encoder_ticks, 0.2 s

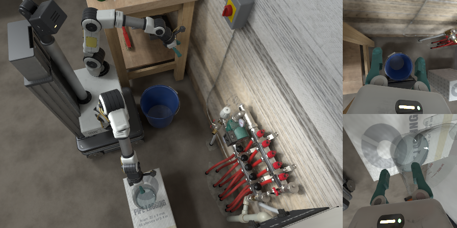R joints 54 19 -29 128 29 16 -113, 118 -562 483, 4 -35 -94, 11 -93 35, 48. L joints -25 5 -11 100 2 40 -2, 523 54 705, 54 -15 -83, -26 -97 0, 72. Torso joints 202. Camera 174 -757 1705, 17 40 -90, 95 -31 4
2662,2261,1721,3507,2377,2232,761,48,1766,2110,1928,3191,2073,2504,2028,72,202

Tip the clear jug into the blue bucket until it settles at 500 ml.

2666,2260,1725,3507,2377,2233,755,8,1766,2110,1928,3191,2073,2504,2028,72,202
